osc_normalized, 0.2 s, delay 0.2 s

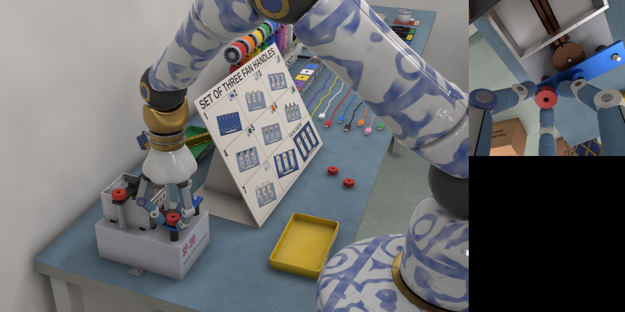R 525 50 128, 0 -1 -100, -74 -67 1, 29, tips 0 -23 147, 20 11 146, -20 11 147. Base. Camera -33 666 714, 50 -72 -49, -82 -57 0

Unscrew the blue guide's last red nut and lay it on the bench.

[0.000, -0.001, 0.003, 0.005, 0.000, -0.212, 0.58, 0.000, 0.000, 0.000, 0.000, 0.000, 0.000, 0.000, 0.000, 0.000, 0.000, 0.000, 0.000]
